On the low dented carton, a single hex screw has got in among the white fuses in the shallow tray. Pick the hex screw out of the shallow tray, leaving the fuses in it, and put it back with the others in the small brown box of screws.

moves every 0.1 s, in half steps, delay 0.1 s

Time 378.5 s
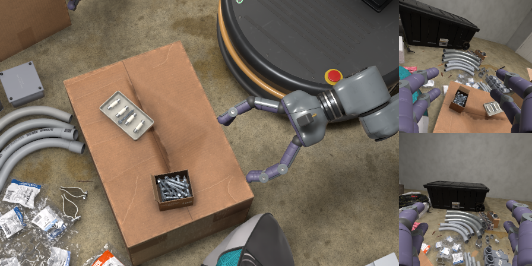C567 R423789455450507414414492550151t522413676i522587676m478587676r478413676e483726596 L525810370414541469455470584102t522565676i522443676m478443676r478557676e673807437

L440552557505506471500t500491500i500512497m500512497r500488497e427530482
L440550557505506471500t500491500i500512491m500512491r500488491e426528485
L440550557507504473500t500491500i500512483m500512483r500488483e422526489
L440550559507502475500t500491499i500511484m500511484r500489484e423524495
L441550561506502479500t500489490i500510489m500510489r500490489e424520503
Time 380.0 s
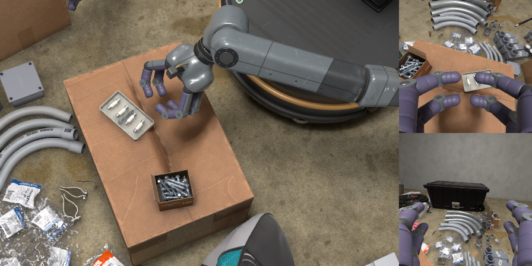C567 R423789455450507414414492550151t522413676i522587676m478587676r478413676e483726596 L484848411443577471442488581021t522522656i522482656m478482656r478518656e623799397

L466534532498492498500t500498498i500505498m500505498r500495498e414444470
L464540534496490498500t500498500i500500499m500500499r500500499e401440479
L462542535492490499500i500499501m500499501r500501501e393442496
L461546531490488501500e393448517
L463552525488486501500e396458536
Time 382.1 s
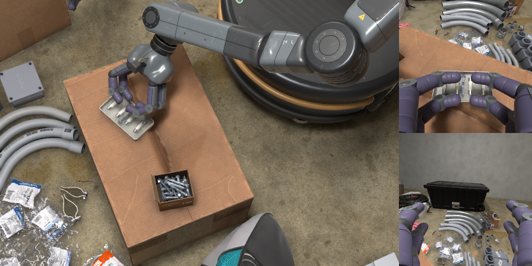C567 R423789455450507414414492550151t522413676i522587676m478587676r478413676e483726596 L465874421453572449427500568015t522518656i522483656m478483656r478517656e572772402

L497506494e492488501
L499506494502500498500e492490501
L500506496504500498500e492488501
L497506494e490488503
L499508494e492490503
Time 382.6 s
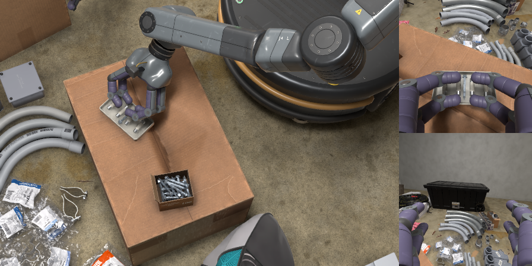C567 R423789455450507414414492550151t522413676i522587676m478587676r478413676e483726596 L465876419454574450427500568015t522518656i522483656m478483656r478517656e569768403

L500508496502500498500e494492503
L498508496504500498500e496498502
L498508496504500498500
L498510496504500498500
L498508496504500498500r500501500
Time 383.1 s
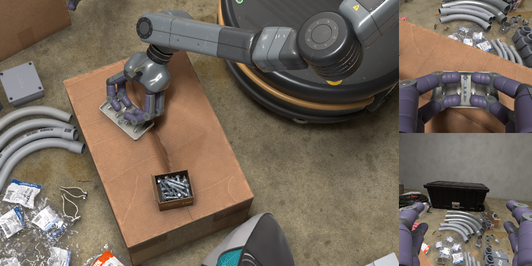C567 R423789455450507414414492550151t522413676i522587676m478587676r478413676e483726596 L464879418455575452427500568015t522518656i522483656m478483656r478517656e568768403

L498508496504500496500m500499500
L498510496
L498512498504500498500
L498510498504500498500
hold
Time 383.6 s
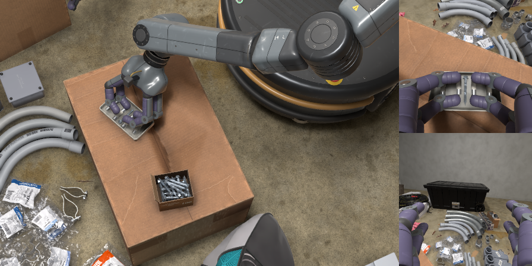C567 R423789455450507414414492550151t522413676i522587676m478587676r478413676e483726596 L464881417458578454426500568015t522518656i522483656m478483656r478517656e568769404

hold
Lt500495500i500505500m500504501r500496501
hold
Lt500495500i500505500m500504501r500496501
Lt500496500i500505500m500504501r500496501
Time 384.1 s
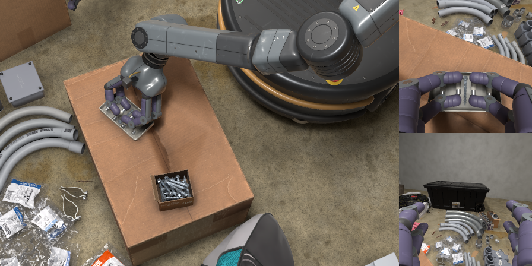C567 R423789455450507414414492550151t522413676i522587676m478587676r478413676e483726596 L463881417458579455426500568007t522513656i522487656m478486655r478514655e568769404

Lt500497500i500505500m500504501r500496501
Lt500496500i500506500m500504501r500496501
Lt500496499m500505500r500495500
Lm500505500r500496500
Lt500500499i500503498m500502499r500498499
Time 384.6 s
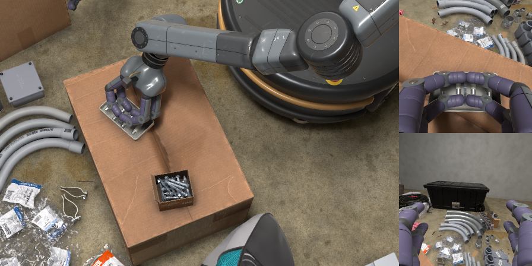C567 R423789455450507414414492550151t522413676i522587676m478587676r478413676e483726596 L463881417458579455426500568000t522509656i522492657m478490656r478510656e568769404

Lt500499498i500504497m500503498r500497498
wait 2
L502500500r500497499
L502494500
L502488500
L500480502
L500474502t500499499i500502498
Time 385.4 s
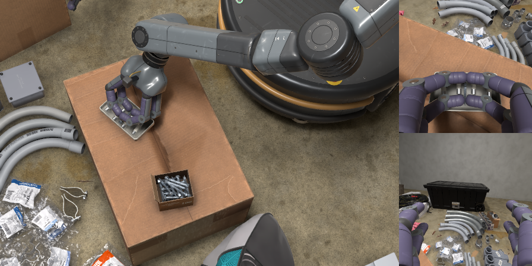C567 R423789455450507414414492550151t522413676i522587676m478587676r478413676e483726596 L464879417458579455426500568000t522509656i522493656m478490656r478510656e568767403

L502472502
L502476502
L502482502
L500490500
L500496500
